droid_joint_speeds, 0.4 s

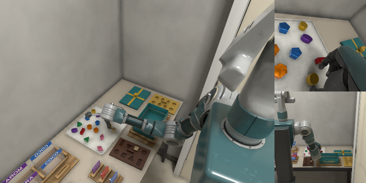R joints 19 15 -12 88 -17 -90 66, 564 -277 843, -1 -1 -100, 51 -86 0, 27, tips 15 18 125, 15 76 125, 6 43 74, -10 40 66, -21 39 59. Torso joints 787. Base. Camera 170 287 1628, 29 -72 -63, -92 -40 4

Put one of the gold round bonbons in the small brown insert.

[-0.01, -0.01, -0.01, -0.04, -0.01, 0.05, 0.02, 0.77, 0.000, 0.017, 0.000, 0.000, -0.012, -0.002, 0.000, 0.000, 0.000, 0.000, 0.000, 0.000, 0.000, 0.000, 0.000, 0.000, 0.000, 0.000, 0.000]
